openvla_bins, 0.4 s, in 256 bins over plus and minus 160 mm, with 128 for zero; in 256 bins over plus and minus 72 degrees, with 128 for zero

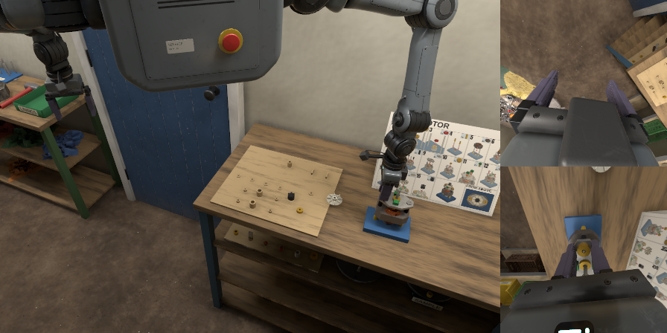R 441 87 1177, 2 75 66, 25 -64 73, 29. L -555 -170 1139, 1 75 66, 98 -15 16, 94. Base. Camera 995, -1 -75 -66

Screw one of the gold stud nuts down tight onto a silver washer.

128 128 128 128 126 128 34 128 128 128 128 128 128 255 128 128 128
